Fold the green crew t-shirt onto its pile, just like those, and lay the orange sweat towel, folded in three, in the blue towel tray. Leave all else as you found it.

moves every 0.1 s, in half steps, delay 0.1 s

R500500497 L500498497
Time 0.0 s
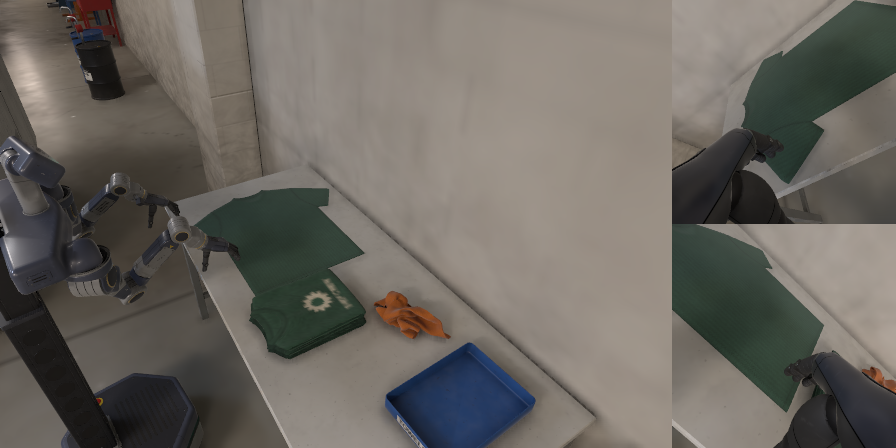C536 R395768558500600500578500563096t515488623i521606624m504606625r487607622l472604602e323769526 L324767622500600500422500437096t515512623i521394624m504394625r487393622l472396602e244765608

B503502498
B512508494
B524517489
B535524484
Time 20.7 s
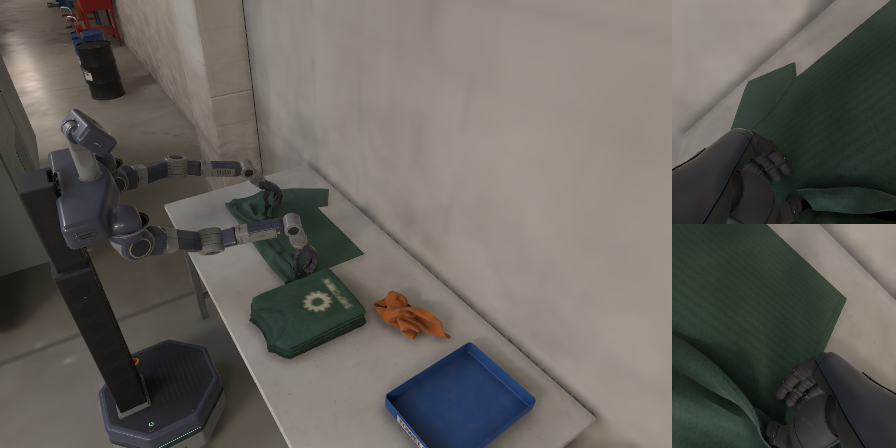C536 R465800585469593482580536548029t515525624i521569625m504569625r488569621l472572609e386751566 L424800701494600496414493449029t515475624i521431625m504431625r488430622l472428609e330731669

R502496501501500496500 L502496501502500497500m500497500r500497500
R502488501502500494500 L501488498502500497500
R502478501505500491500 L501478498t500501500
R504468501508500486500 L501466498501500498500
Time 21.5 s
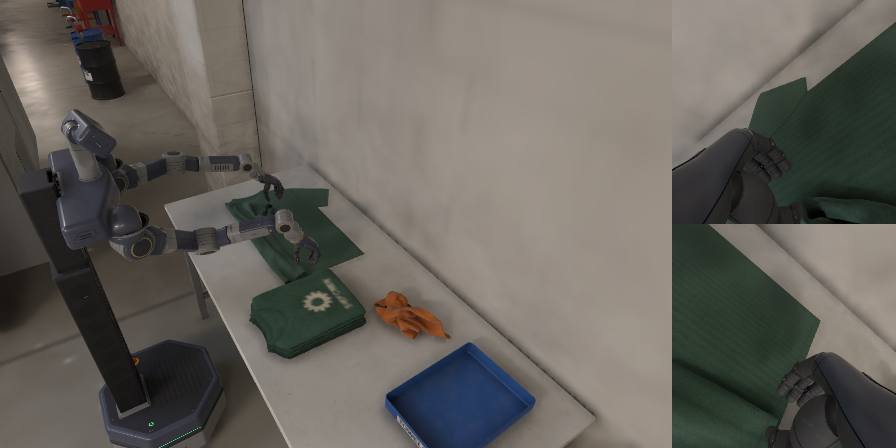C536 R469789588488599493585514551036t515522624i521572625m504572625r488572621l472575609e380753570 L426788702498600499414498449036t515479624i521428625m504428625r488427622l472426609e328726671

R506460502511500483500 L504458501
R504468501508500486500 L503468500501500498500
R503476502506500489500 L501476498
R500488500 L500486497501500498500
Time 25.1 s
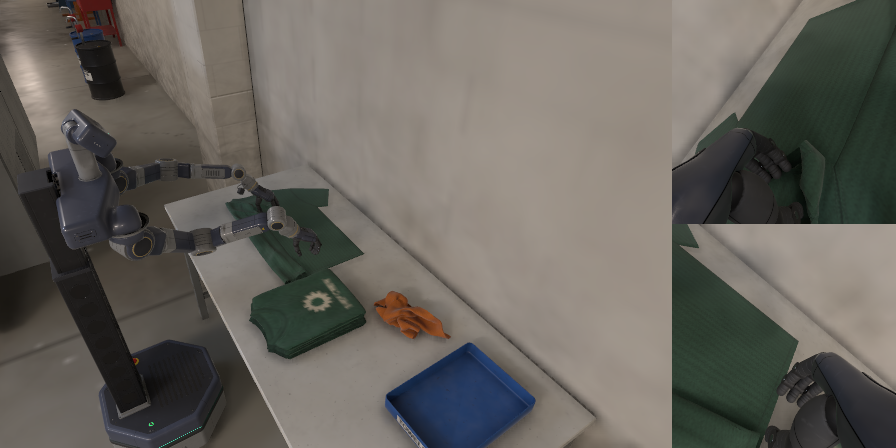C536 R470781589500600500586500552036t515522624i521572625m504572625r488572621l472575609e377755570 L422800683500600500400500504036t515479624i521428625m504428625r488427622l472426609e320737672

L537498498
L535498497
L534498499
L533498500
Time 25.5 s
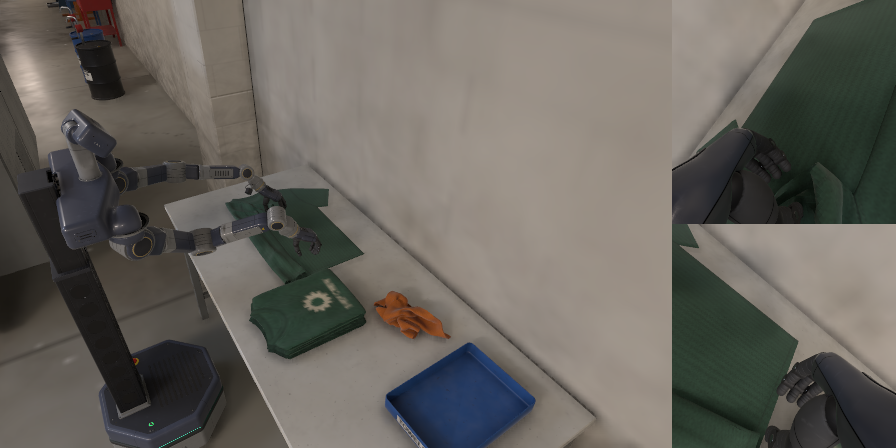C536 R470781589500600500586500552036t515522624i521572625m504572625r488572621l472575609e377755570 L430800683500600500400500504036t515479624i521428625m504428625r488427622l472426609e330736667

L532498502
L532498502
L530498503
L523498500
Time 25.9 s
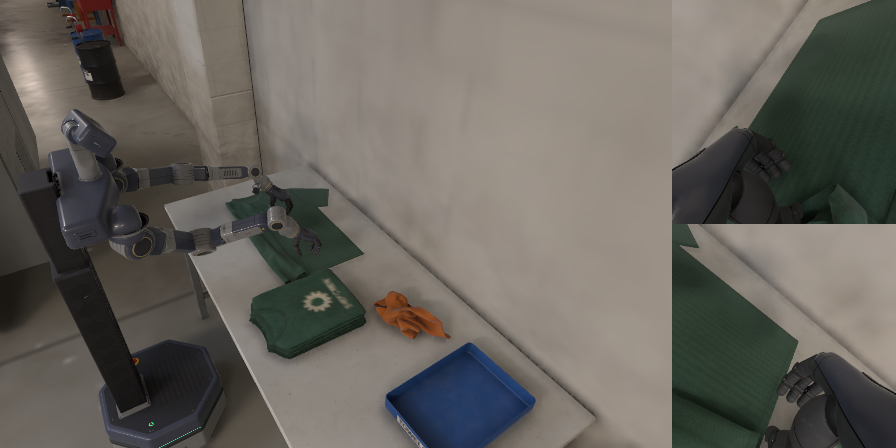C536 R470781589500600500586500552036t515522624i521572625m504572625r488572621l472575609e377755570 L438800685500600500400500504036t515479624i521428625m504428625r488427622l472426609e342734658

L511496496
hold
hold
hold
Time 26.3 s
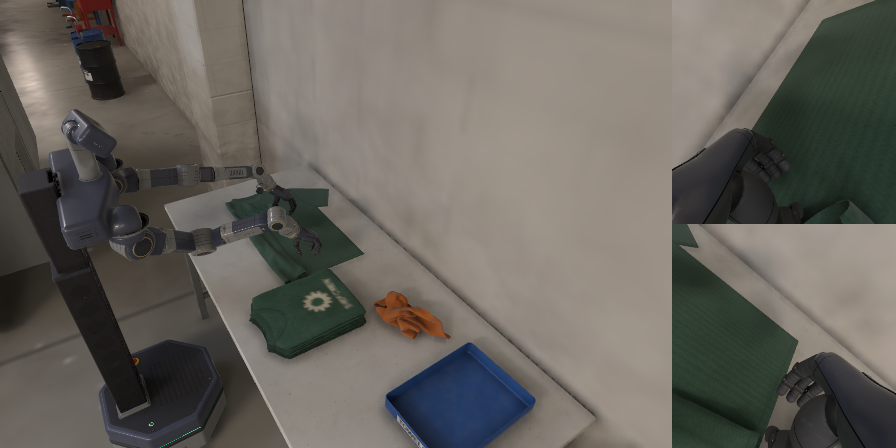C536 R471781588500600500586500552036t515522624i521572625m504572625r488572621l472575609e377755570 L440800684500600500400500504036t515479624i521428625m504428625r488427622l472426609e346732653

hold
L494498495
hold
L494490498501498498500
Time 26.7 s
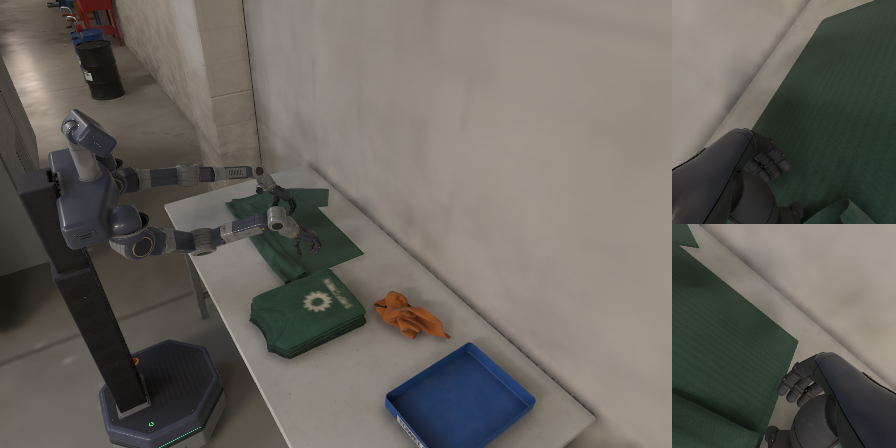C536 R471781588500600500586500552036t515522624i521572625m504572625r488572621l472575609e377755570 L440800684500600500400500503036t515479624i521428625m504428625r488427622l472426609e346732654

L494474498500496497500
L491460498500494497500
L489450501501490496500
L488450503501484496500e465482538
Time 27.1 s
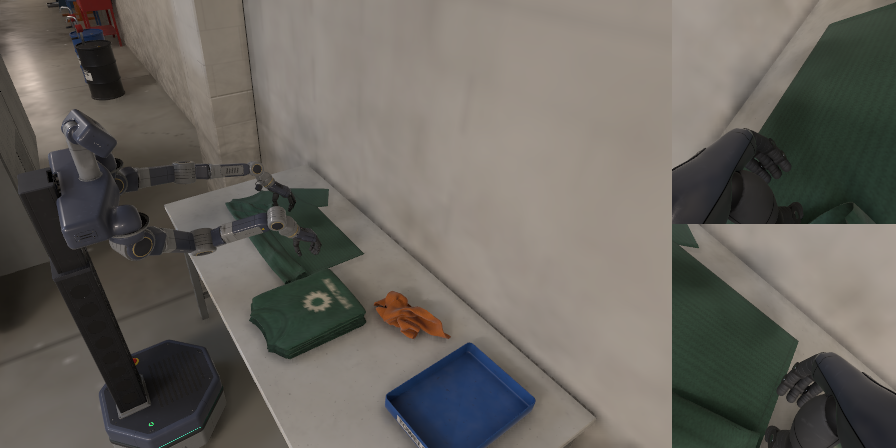C536 R471781589500600500586500552036t515522624i521572625m504572625r488572621l472575609e377755570 L439793685502600501400502499036t515479624i521428625m504428625r488427622l472426609e338732662

L486454505498480499500e475472529
L484458508499476502500
L480462512499474502500
L478466516499474502500
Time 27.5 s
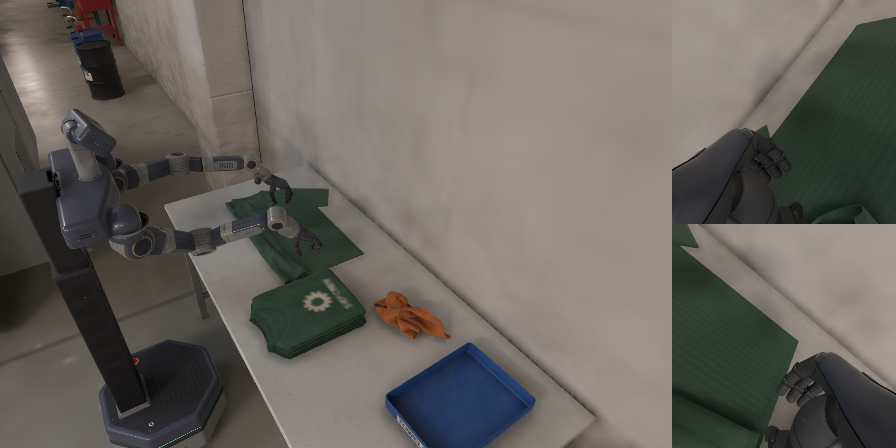C536 R471781588500600500586500552036t515522624i521572625m504572625r488572621l472575609e377755570 L435783688502600501402502479036t515479624i521428625m504428625r488427622l472426609e332725669

L475468519499476502500
L470472522499476502500
L467476525500474503500
L467480525500476503500
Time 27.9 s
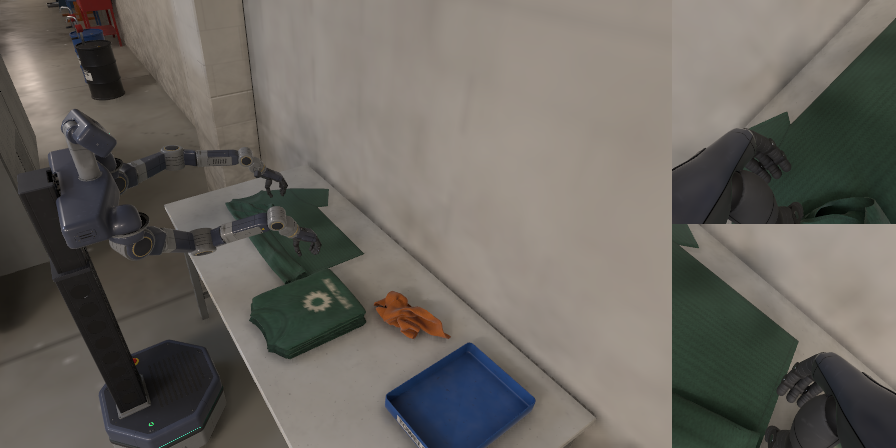C536 R470781589500600500586500552036t515522624i521572625m504572625r488572621l472575609e377755570 L430778693501600500407501463036t515479624i521428625m504428625r488427622l472426609e327720673

L469486524500478500500e483480512
L471490521500482500500
L475494519499486502500
L483496512499490502500
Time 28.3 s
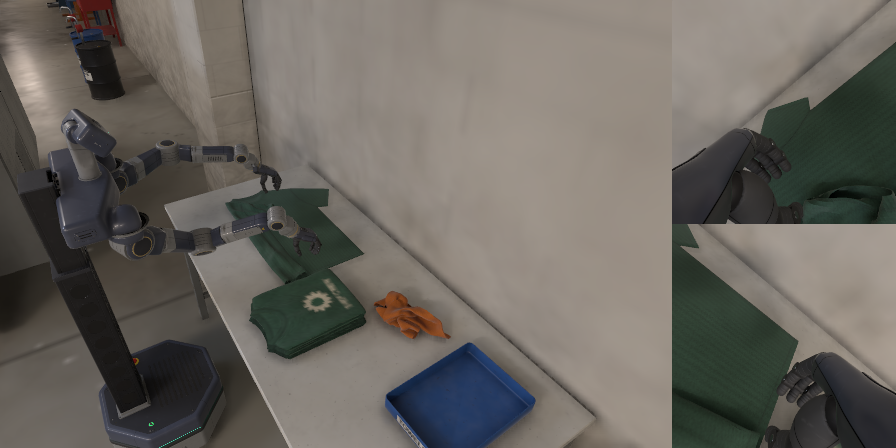C536 R470781589500600500586500552036t515522624i521572625m504572625r488572621l472575609e377755570 L424776698501600500413500450036t515479624i521428625m504428625r488427622l472426609e322717675

L492498504
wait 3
L498498496
L497498495 B501500500
L494498495 B503500500
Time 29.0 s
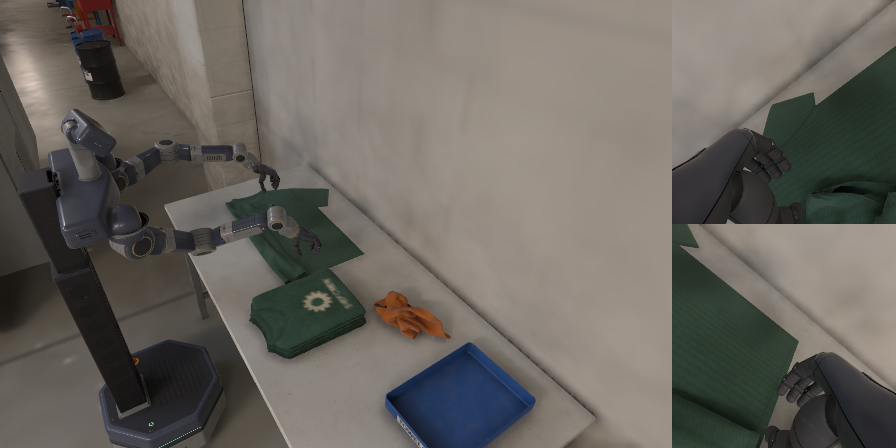C536 R470781589500600500586500552036t515522624i521572625m504572625r488572621l472575609e377755570 L423776698500600500414500448036t515479624i521428625m504428625r488427622l472426609e322717676

R498500499 L492498494 B504501500
L493500492 B504501500
L491500493 B505501500
L487498490 B506500500
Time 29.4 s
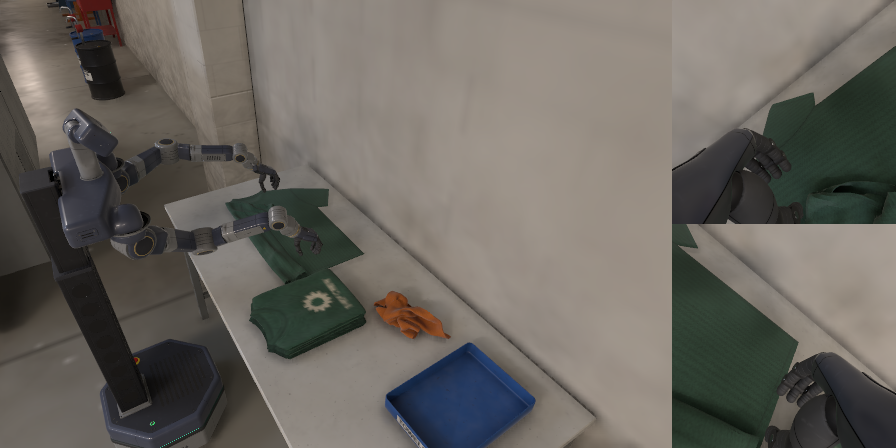C536 R472781590500600500586500552036t515522624i521572625m504572625r488572621l472575609e378755572 L423776699500600500414500448036t515479624i521428625m504428625r488427622l472426609e321717678

L489496489 B506500500
L489498489 B507501500
L484498488 B508501500
L483498486 B509501500
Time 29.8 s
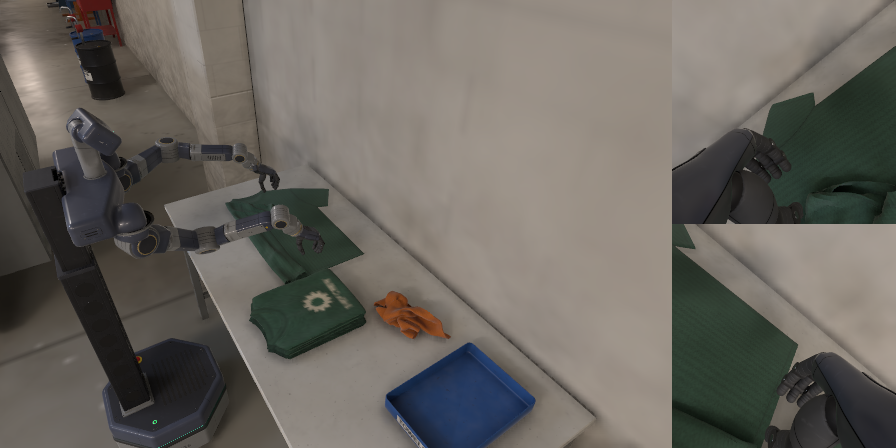C536 R474781591500600500586500552036t515522624i521572625m504572625r488572621l472575609e381755573 L423776698500600500414500448036t515479624i521428625m504428625r488427622l472426609e321716681

L483498486 B510501500
L482498484 B511502500
L481500482e486494505 B512502500
L480498484e483490505 B512501500
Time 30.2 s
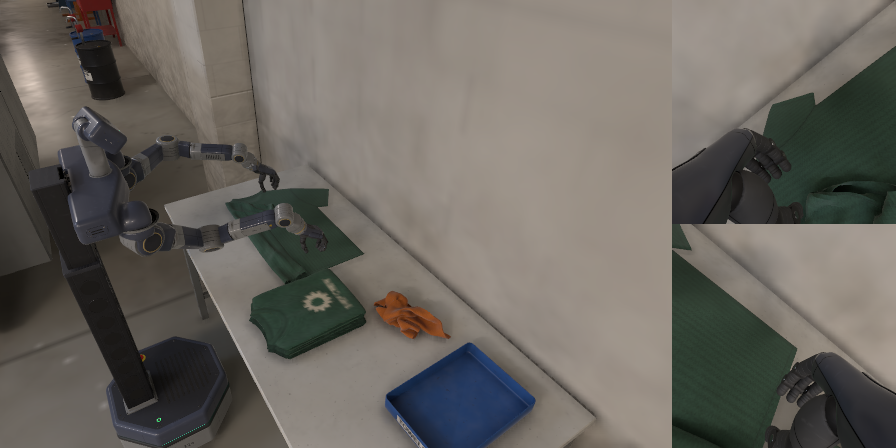C536 R478781594500600500586500552036t515522624i521572625m504572625r488572621l472575609e385754576 L422776698500600500414500448036t515479624i521428625m504428625r488427622l472426609e321715685

L480498484 B512501500
L478498480 B513502500
L476496479 B514502500
L475500483 B515502500
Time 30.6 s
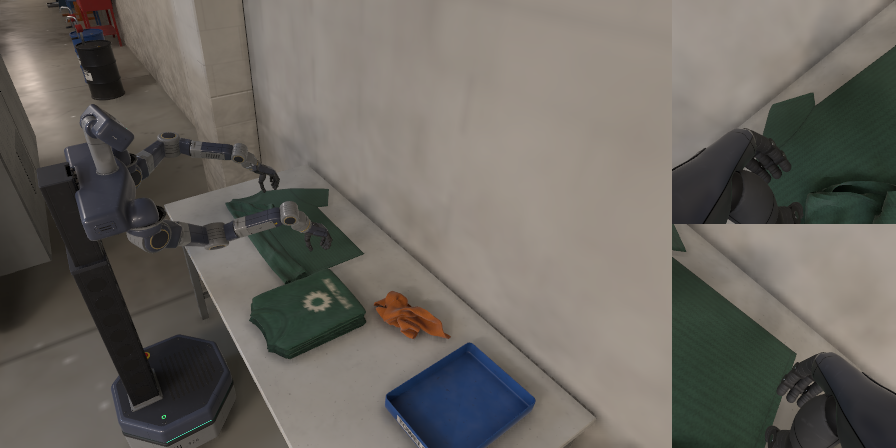C536 R483781598500600500586500552036t515522624i521572625m504572625r488572621l472575609e389754580 L422776698500600500414500448036t515479624i521428625m504428625r488427622l472426609e321714690

L476500482 B515502500
L475498480e483490505 B515502500
L474498477 B515501500
L473498476 B516501500
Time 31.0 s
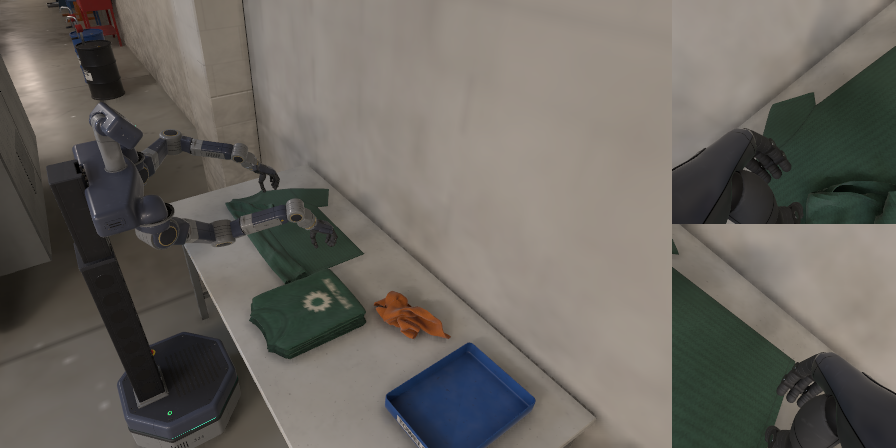C536 R487781602500600500586500552036t515522624i521572625m504572625r488572621l472575609e395755584 L422776699500600500414500448036t515479624i521428625m504428625r488427622l472426609e322713696

L473496476 B516502500
L472498478 B517502500
L472500478 B517502500
L472500478 B517502500
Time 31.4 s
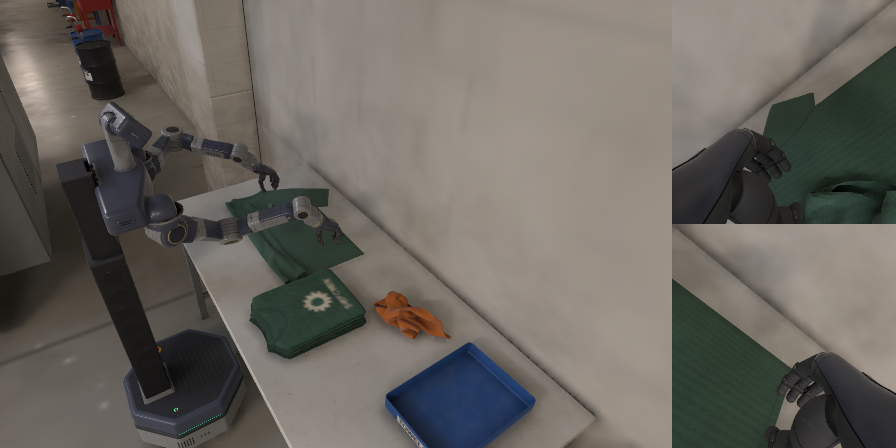C536 R494781607500600500586500552036t515522624i521572625m504572625r488572621l472575609e401755589 L422776698500600500414500448036t515479624i521428625m504428625r488427622l472426609e322713701

L473500476 B517502500
L473498476e483492502 B517502500
L472498478 B517502500
L472498478 B517502500
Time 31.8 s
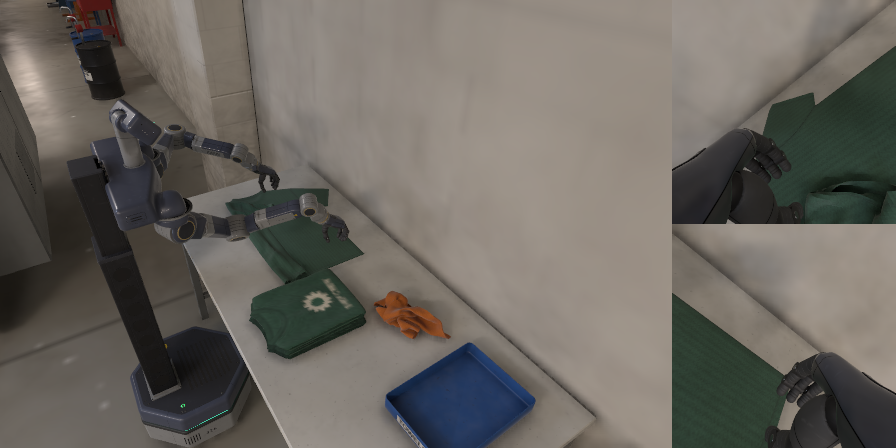C536 R500781612500600500586500552036t515522624i521572625m504572625r488572621l472575609e407755593 L422776699500600500414500448036t515479624i521428625m504428625r488427622l472426609e324711706

L473500476 B517502500
L473498476 B517502500
L472498478 B516502500
L473498479e484494500 B516502500
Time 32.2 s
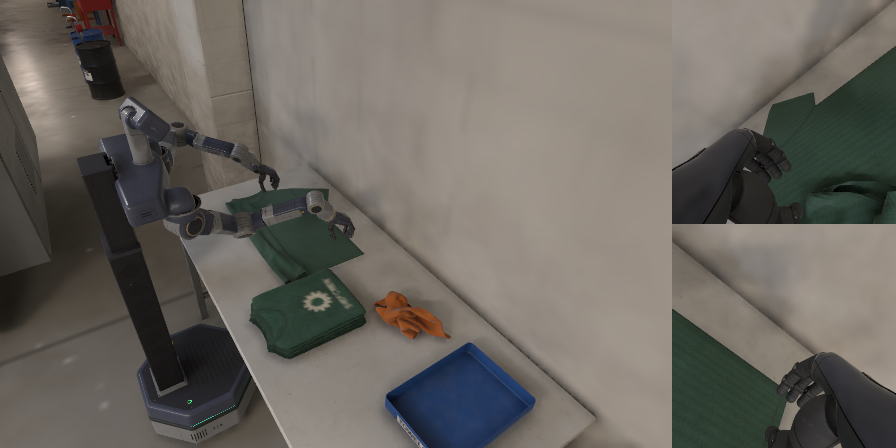C536 R505781616500600500586500552036t515522624i521572625m504572625r488572621l472575609e412755598 L422776698500600500414500448036t515479624i521428625m504428625r488427622l472426609e325712711

L473500476 B516502500
L474498477 B516502501
L476500479 B515502501
L476498482 B515502500
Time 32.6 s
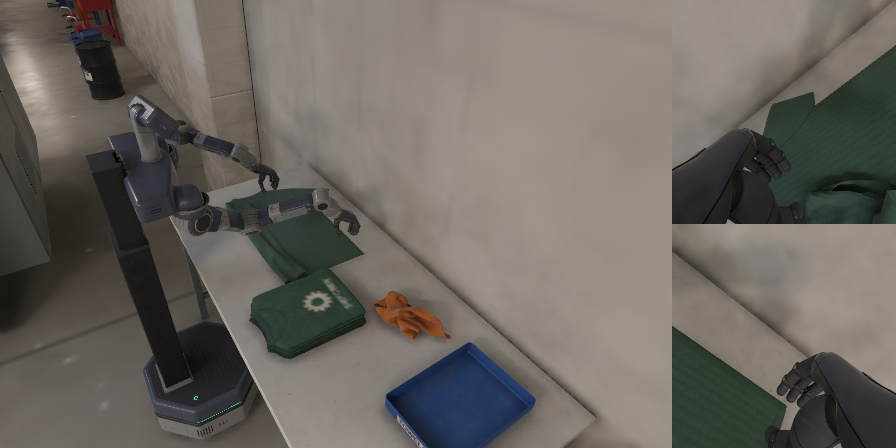C536 R511781620500600500586500552036t515522624i521572625m504572625r488572621l472575609e418755602 L422776699500600500414500448036t515479624i521428625m504428625r488427622l472426609e327711715

L475498480 B514502499
L478498480e487496500 B514502500
L478500480e490494500 B513501500
L479500481 B513501500
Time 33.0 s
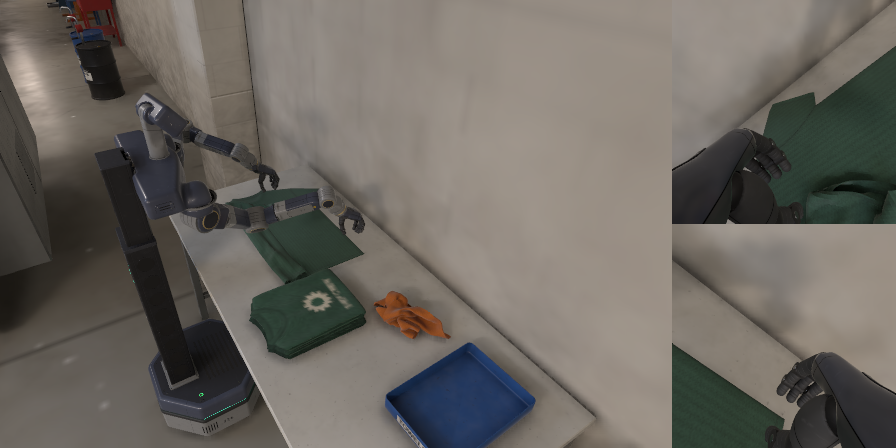C536 R516781625500600500586500552036t515522624i521572625m504572625r488572621l472575609e423755606 L422776699500600500414500448036t515479624i521428625m504428625r488427622l472426609e328711718

L481498482 B512501500
L480498484 B512502500
L481498485 B511502500
L483500486 B510501500
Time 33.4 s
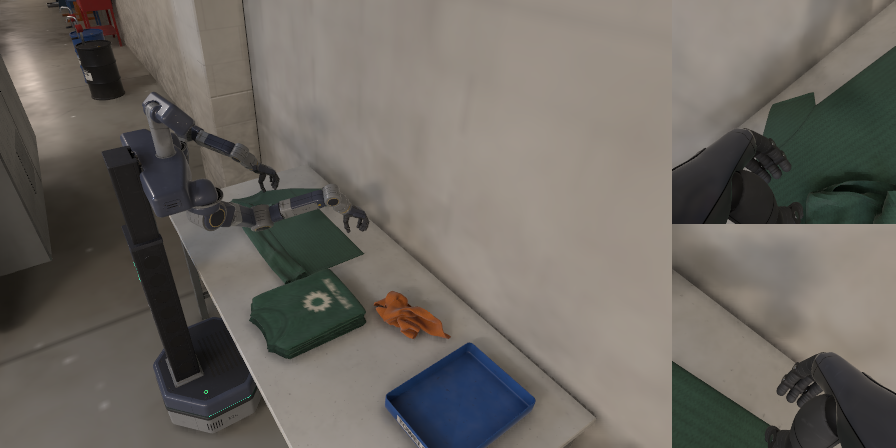C536 R520781628500600500586500552036t515522624i521572625m504572625r488572621l472575609e427755609 L422776699500600500414500448036t515479624i521428625m504428625r488427622l472426609e330711721

L484500488 B509501500
L485498486 B508501500
L487498487 B508501500
L489498489 B507501500
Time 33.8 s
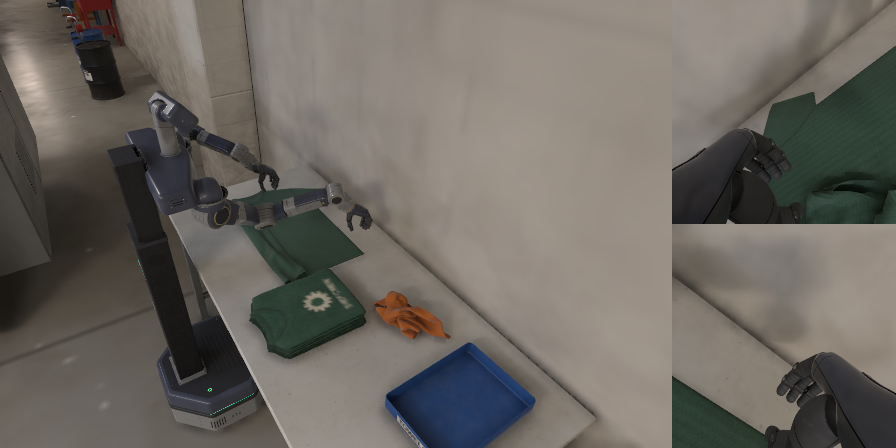C536 R523781630500600500586500552036t515522624i521572625m504572625r488572621l472575609e430755612 L422776699500600500414500448036t515479624i521428625m504428625r488427622l472426609e331712723

L492498491 B506501500
L492500491 B505500500
L492498491 B504500500
L493498492 B503500500
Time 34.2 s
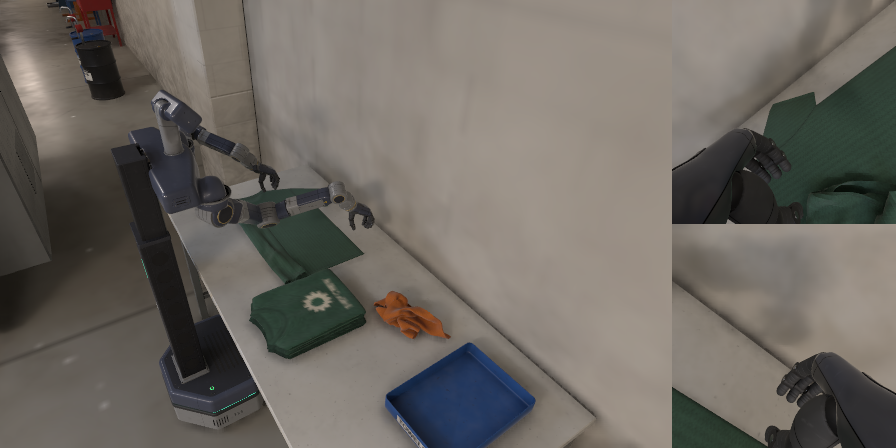C536 R525781631500600500586500552036t515522624i521572625m504572625r488572621l472575609e432755613 L422776699500600500414500448036t515479624i521428625m504428625r488427622l472426609e332712725

L495498496e503492500 B502500500
B502500500
L498498496
hold
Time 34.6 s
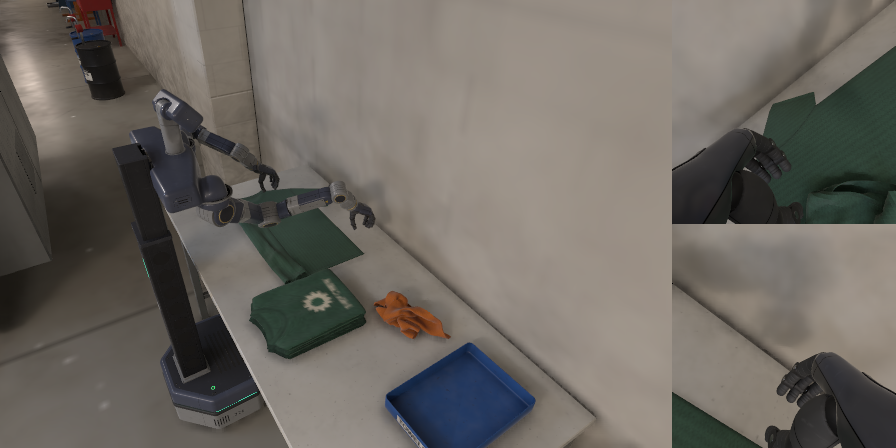C536 R526781632500600500586500552036t515522624i521572625m504572625r488572621l472575609e432755613 L422776699500600500414500448036t515479624i521428625m504428625r488427622l472426609e332711725

hold
hold
L501500493500504500500
L503500487500510500500
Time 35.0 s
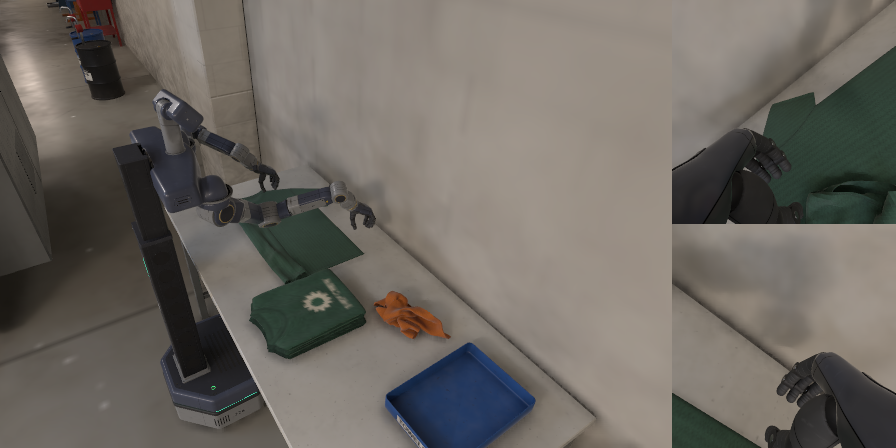C536 R526781632500600500586500552036t515522624i521572625m504572625r488572621l472575609e432755613 L422776698500600500414500449036t515479624i521428625m504428625r488427622l472426609e332711725

L504502482500516500500
L504506478500520500500
L506512477500522500500
L506514477500524500500
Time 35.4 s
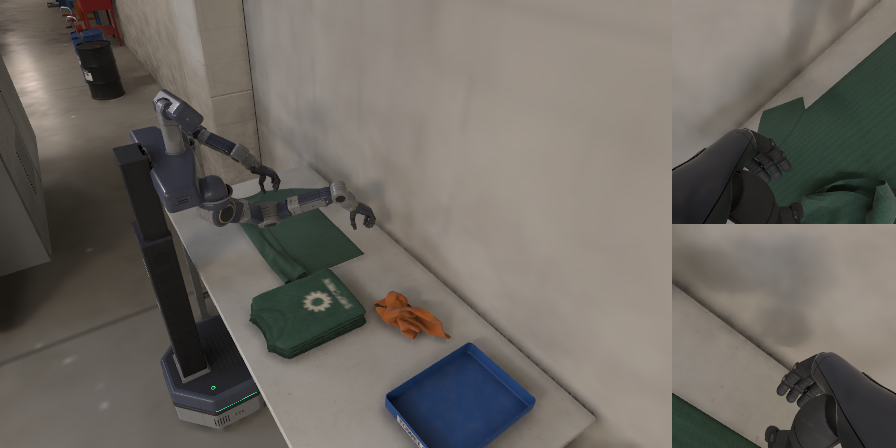C536 R526781632500600500586500552036t515522624i521572625m504572625r488572621l472575609e432755613 L424777695500600500408500460036t515479624i521428625m504428625r488427622l472426609e333711725

L506518479500526500500
L505522481500526500500e507498501
L505524481501524498500
L504524482501524498500
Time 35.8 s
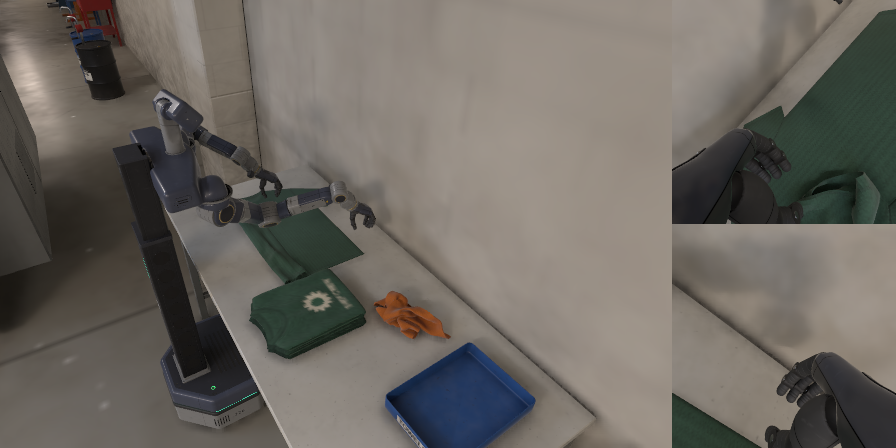C536 R526781632500600500586500552036t515522624i521572625m504572625r488572621l472575609e432755613 L425782691500600500402500478036t515479624i521428625m504428625r488427622l472426609e334712725

L502526484500524500500
L503528487500522500500
L503534487500514500500
L501540488500506500500
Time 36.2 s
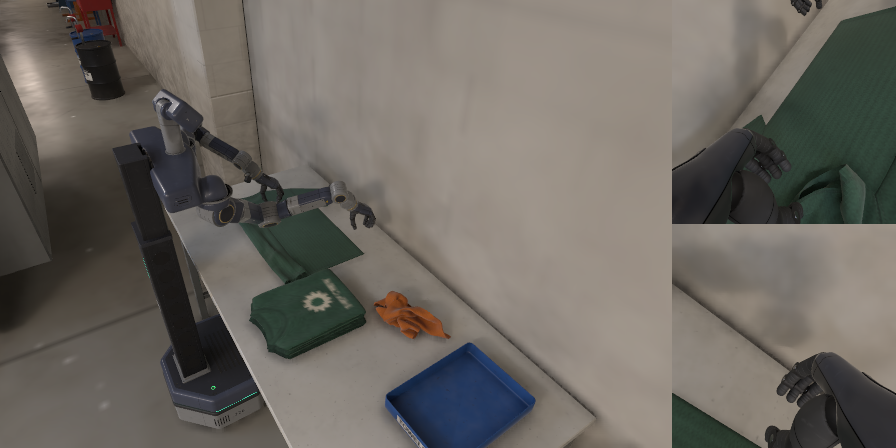C536 R526781632500600500586500552036t515522624i521572625m504572625r488572621l472575609e432755613 L426788688500600500400500495036t515479624i521428625m504428625r488427622l472426609e335714725

L500540490500504500500
L501540493e508530499
L501534493500502500500e506526499
L499526494e504522498
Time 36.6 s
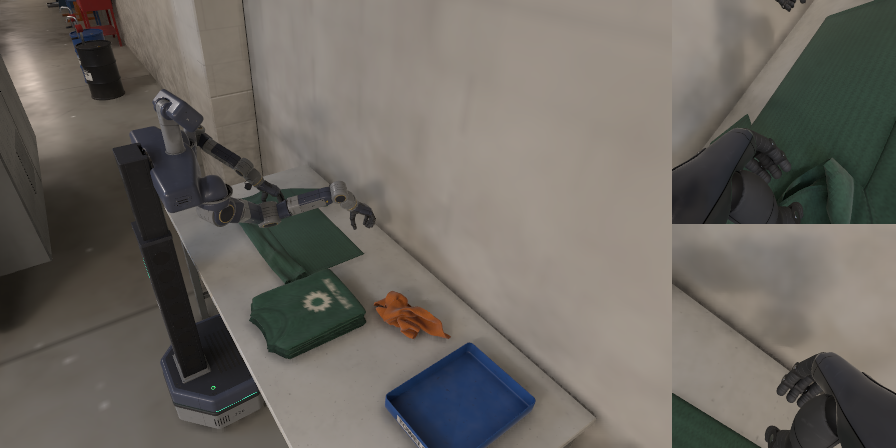C536 R526781632500600500586500552036t515522624i521572625m504572625r488572621l472575609e432755613 L426798686500600500400500498036t515479624i521428625m504428625r488427622l472426609e337721725

L498514496e503510500
hold
hold
hold
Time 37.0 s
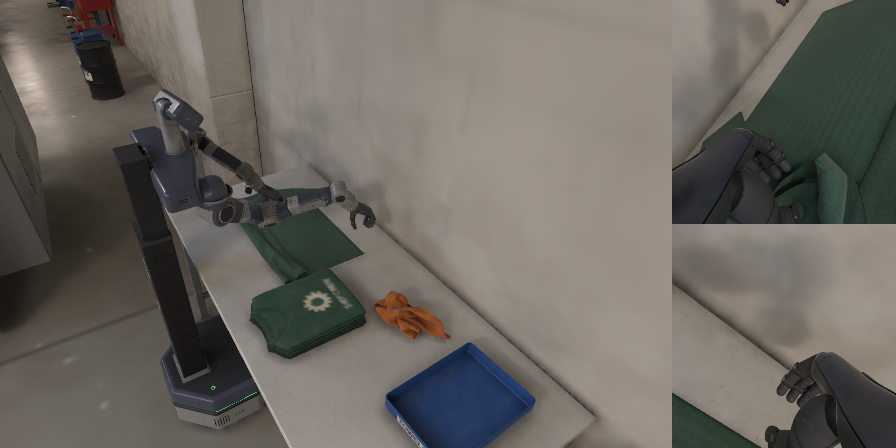C536 R526781632500600500586500552036t515522624i521572625m504572625r488572621l472575609e432755613 L426800686500600500400500498036t515479624i521428625m504428625r488427622l472426609e337723725

hold
L501498498
L503500500
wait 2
L498498499
hold
L498500499
L500504497
